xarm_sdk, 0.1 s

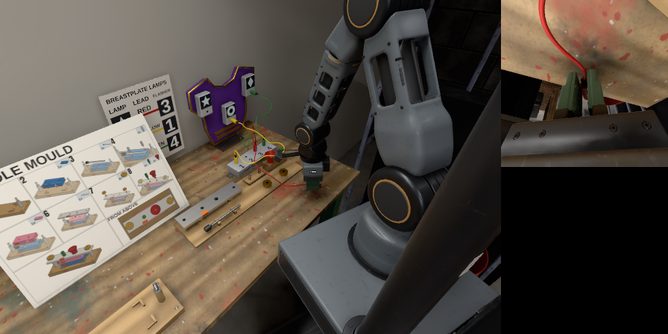R 351 -34 47, -7 -10 -99, 83 -56 0, 11. Base. Camera -120 401 618, 70 -34 -63, -45 -89 -2
arm.set_servo_cartesian([350.9, -33.9, 47.1, -179.7, 7.1, 55.7])
arm.set_gripper_position(102)
base.move(0.0, 0.0, 0.0)

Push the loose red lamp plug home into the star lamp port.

arm.set_servo_cartesian([356.1, -23.9, 81.1, -179.7, 7.1, 66.7])
arm.set_gripper_position(2)
base.move(-0.1, 0.0, 0.0)
